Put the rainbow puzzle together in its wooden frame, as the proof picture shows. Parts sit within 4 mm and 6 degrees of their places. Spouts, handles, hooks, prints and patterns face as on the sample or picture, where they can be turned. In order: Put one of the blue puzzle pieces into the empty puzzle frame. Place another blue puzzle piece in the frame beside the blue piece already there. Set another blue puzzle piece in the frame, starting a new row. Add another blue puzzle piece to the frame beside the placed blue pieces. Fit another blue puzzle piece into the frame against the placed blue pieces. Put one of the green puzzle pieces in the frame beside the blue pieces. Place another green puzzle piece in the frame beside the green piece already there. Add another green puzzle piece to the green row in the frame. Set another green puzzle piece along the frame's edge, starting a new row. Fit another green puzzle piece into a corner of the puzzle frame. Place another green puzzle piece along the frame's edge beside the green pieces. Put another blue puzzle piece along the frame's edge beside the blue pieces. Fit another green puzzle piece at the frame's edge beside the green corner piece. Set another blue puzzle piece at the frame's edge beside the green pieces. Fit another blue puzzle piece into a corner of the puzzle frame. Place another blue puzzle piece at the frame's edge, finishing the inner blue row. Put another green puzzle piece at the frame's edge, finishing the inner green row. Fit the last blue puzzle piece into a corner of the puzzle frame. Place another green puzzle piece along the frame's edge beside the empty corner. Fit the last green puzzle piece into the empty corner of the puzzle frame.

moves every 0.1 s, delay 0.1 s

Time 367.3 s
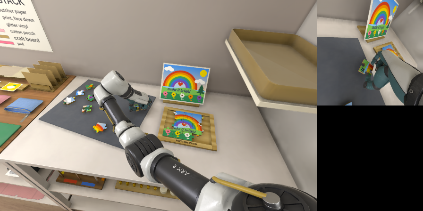C542 R487634391500600500591500542023t516520607i517572608m506544563r490542556l478542551e499603310 E465538

R524492505500466500500
R524494504500465500500
R524496503500466500500
R524497503501467500500
R525497503501467500500
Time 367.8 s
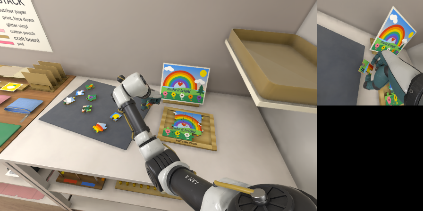C542 R498632394500600499553501585024t516520607i517572608m506545563r490543556l478542551e515616306 E465538

R525498502500468500500
R525498502500469500500
R524499501500471500500
R524499501500471501500
R525499500500470501500
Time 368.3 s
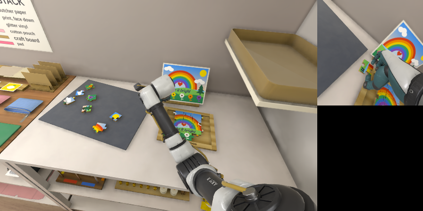C542 R510632396501600500502500600024t516520607i517572608m506545563r490543556l478542551e540620307 E465538

R526498499500470501500
R528499499500469500500
R529499499500469500500
R529500499500469501500
R529500498499470501500
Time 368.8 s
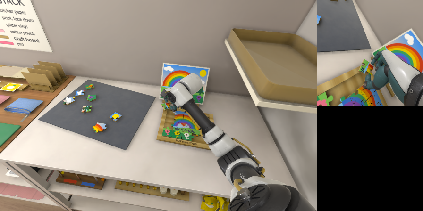C542 R523632396501600500451500587024t516520607i517572608m506545563r490543556l478542551e573609309 E465538

R530501498499471501500
R528501497500473501500
R524502497500477501500
R519502497500482501500
R513503497500487501500
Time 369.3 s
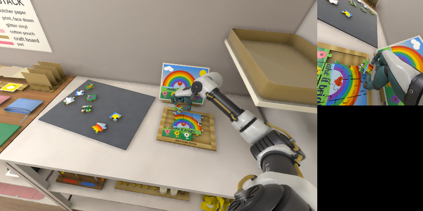C542 R537633396500600500417500555024t516520607i517572608m506545563r490543556l478542551e590591311 E465538

R507501498500492500500
hold
hold
R500498498
hold
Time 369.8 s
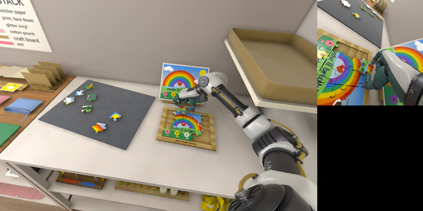C542 R540635396500600500410500544024t516520607i517572608m506545563r490543556l478542551e590590312 E465538

hold
B498503502
B493513506
B486526513
B480538518
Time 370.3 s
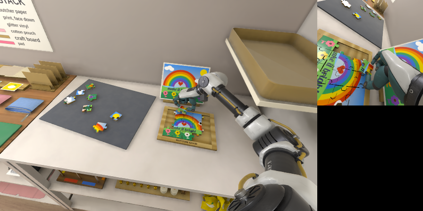C542 R540635395500600499410500544024t516520607i517572608m506545563r490543556l478542551e589589310 E465538

R497494494 B477543521
B478543521
B482534517
B489521510
hold
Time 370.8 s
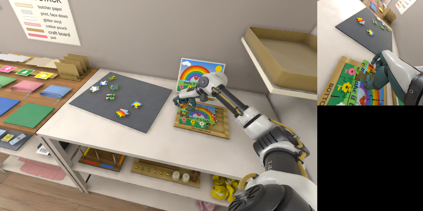C542 R541634396500600500410500544024t516520607i517572608m506545563r490543556l478542551e591590313 E465538

hold
hold
hold
hold
hold
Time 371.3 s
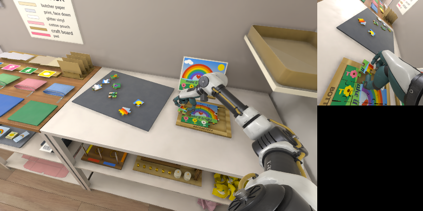C542 R540635395500600500410500544024t516520607i517572608m506545563r490543556l478542551e590590311 E465538

hold
hold
hold
hold
hold
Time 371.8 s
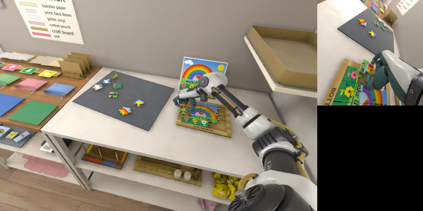C542 R541635396500600500410500544024t516520607i517572608m506545563r490543556l478542551e590590312 E465538

R504495499500497500500
R509493500500493500500
R515496502500488500500
R516503502500486500500
R512511501500489500500
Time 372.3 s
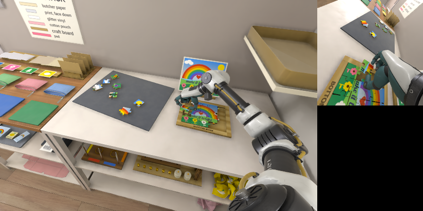C542 R544634396500600500407500536024t516520607i517572608m506545563r490543556l478542551e589589313 E465538

R507513500500494500500
R502509499
hold
hold
hold
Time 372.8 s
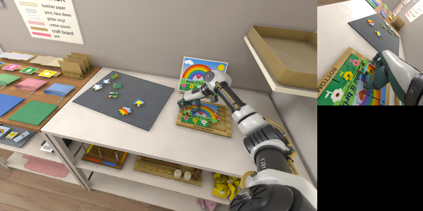C542 R547639397500600499404500526024t516520607i517572608m506545563r490543556l478542551e585591315 E465538

hold
R499498498501499500500
hold
hold
R500497499
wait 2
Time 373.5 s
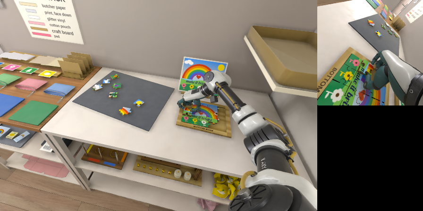C542 R547638397500600500403500525024t516520607i517572608m506545563r490543556l478542551e585591315 E465538

hold
R499498498500501498500
R498499498500501494500
R497500497501501492500
R497501498502500494500
R499502498
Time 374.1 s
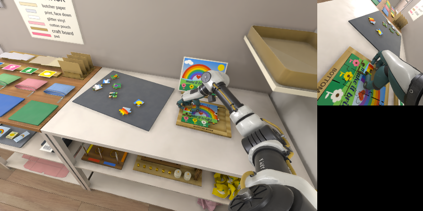C542 R547639397506600500404506527024t516520607i517572608m506545563r490543556l478542551e584593315 E465538

R500502498501500499500
hold
R499499499500499500500
R500498499499499501500
R500499499497499504500
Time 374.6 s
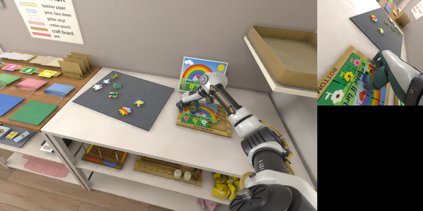C542 R547640397508600502404508526024t516520607i517572608m506545563r490543556l478542551e583594315 E465538

R501500498496500506500
R501500498496501507500
R501499498498501505500
R501500498499500503500
R500498498500500500500
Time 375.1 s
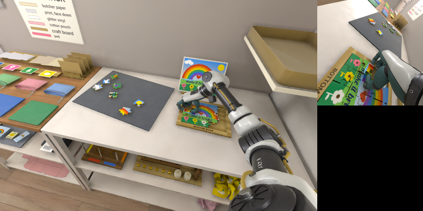C542 R547641397500600497403501526024t516520607i517573608m506545563r490543556l478542551e582593316 E465538

hold
hold
hold
hold
hold
R500498498500500501500
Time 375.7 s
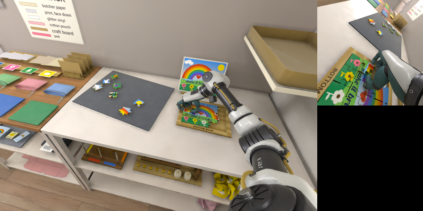C542 R547641397500600496403501526024t516520607i517573608m506545563r490543556l478542551e582593316 E465538

R500497498
R500495499
R500495499502500500500
R499496499504499500500
hold
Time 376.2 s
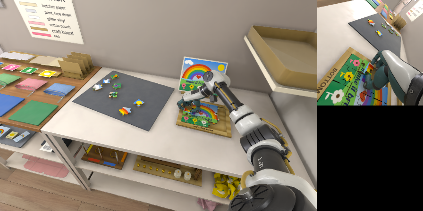C542 R547640397500600498403500526024t516520607i517573608m506545563r490543556l478542551e583592316 E465538

R500499499
R500501499
hold
R500500497
R501499497
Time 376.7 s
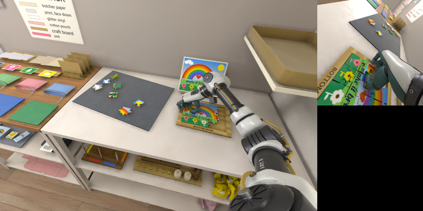C542 R547641397499600500403500525024t516520607i517573608m506545563r490543556l478542551e584592315 E465538

R501499497
R500499498
hold
hold
hold
Rt500510497i502490496
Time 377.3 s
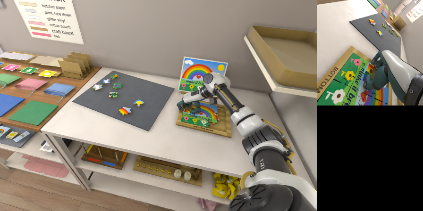C542 R547641397499600500403500525024t516520607i517573608m506545563r490543556l478542551e584592315 E465538

R500497498t500503499i501496499
Rt500499500i500501500
Rt499497500i499503500
Rt499496500i499504500
Rt500497500m500499503r500499502l500499502
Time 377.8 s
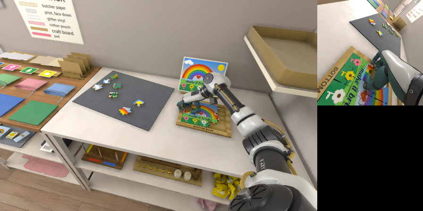C542 R547641396499600500403500525027t516517607i516575608m506545563r490543556l478542551e585592315 E465538

Rt500499500i500502500m500499507r500499504l500499503
Rm500498507r501497505l501498506
Rm500499507r500499506l501499504
Rm500500505l500500503
Rm500501504r500500504l500500502
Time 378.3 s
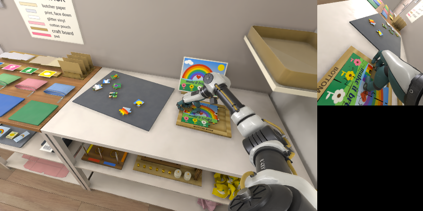C542 R547641396499600500403500525028t516516607i516577608m506542571r490540562l478540556e585592315 E465538

Rr500500502
Rr500500502
Rl501500501
R500494499500501500500t500499500i500501500r500500501
R499489499l501500501
R493483498501505499500
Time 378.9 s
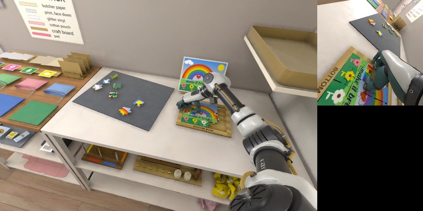C542 R547640397499600499403500526029t516516607i516577608m506544574r490540566l479540559e585592315 E465538

R481480497501511499500l500499501
R467481497500519500500
R454485497500525500500
R445492497500530500500
R440495497500533500500
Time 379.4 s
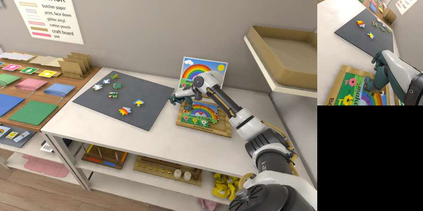C542 R533633396501600500414501551030t516516607i516578608m506544574r490540566l478539560e586593313 E465538

R439497497500535501500
R440498497501535500500
R440498497501535500500
R439498496500535499500
R439499496500535499500
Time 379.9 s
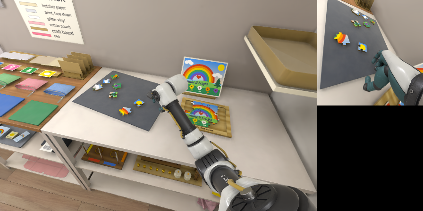C542 R504632395499600500457499590030t516516607i516578608m506544574r490540566l478539560e553617309 E465538

R440500496500535499500
R443502496500533499500
R448504496500530499500
R458509497500524498500
R469512497500517499500
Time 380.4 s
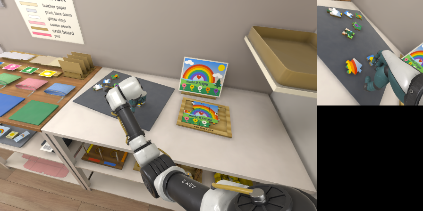C542 R477634393499600500511500599030t516516607i516578608m506544574r490540566l478539560e510617302 E465538

R482512498500510499500
R493506499
hold
R500498499
hold
R500500498
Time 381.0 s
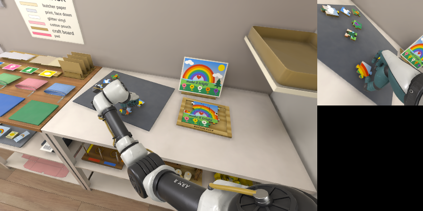C542 R470638393500600500523500597030t516516607i516578608m506544574r490540566l478539560e501612301 E465538

R500504499500501500500
R500510499
R500511499
R501508499
R500503499
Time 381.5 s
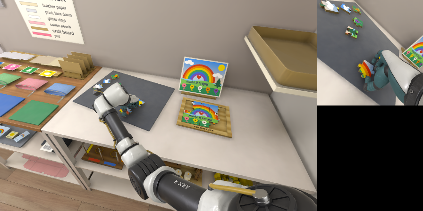C542 R470641393500600500524500597030t516516607i516578608m506544574r490540566l478539560e501613301 E465538

R500502498
hold
hold
hold
Rt501512499i501488500
hold
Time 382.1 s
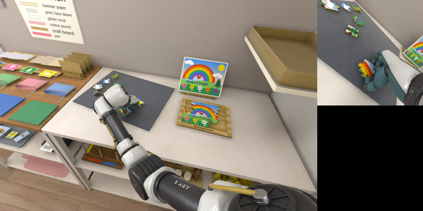C542 R470643393500600500524500597030t516516607i516578608m506544574r490540566l478539560e501613300 E465538

hold
Rt500500499i500498498
Rt500505498i501494496m500500497r500500498l501501498
Rt501510497i502489495r500500497
Rt501511497m500500497l501500497
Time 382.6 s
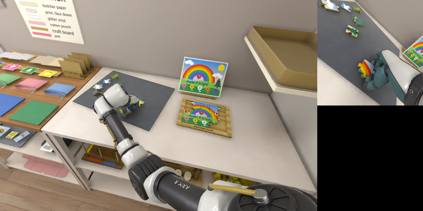C542 R470643393500600500524500597024t516519607i517572607m506544573r490540565l479539559e501613300 E465538

Rt501513497i502488496m500500497r500500497l501500497
Rt501513496i502487496m500500497r500500497
Rm500500497l500500498
Rm500500497r500500497l500500498
R500498499
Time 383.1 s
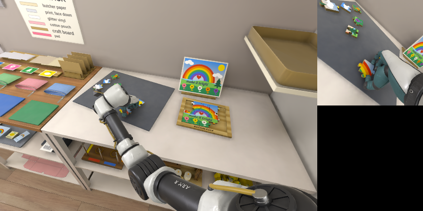C542 R470642393500600500524500597023t516519607i517572608m506544568r490540561l479539555e501613300 E465538

R500495499i502487495m500500497r500501497l500501498
R501490499500499500500
R506481500501497500500m500500497r500501498l500501498
R513475501501493500500
R527477503500485500500
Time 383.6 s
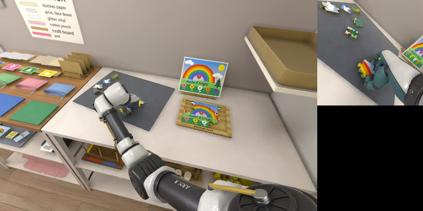C542 R472638393500600500521500598023t516519607i517572608m507544564r490541557l479541552e503614301 E465538

R541484506499477500500m500501499r499501499l500501499
R552491508500472500500
R556494509500469500500
R556497508500468500500r500502499
R556497508500468500500
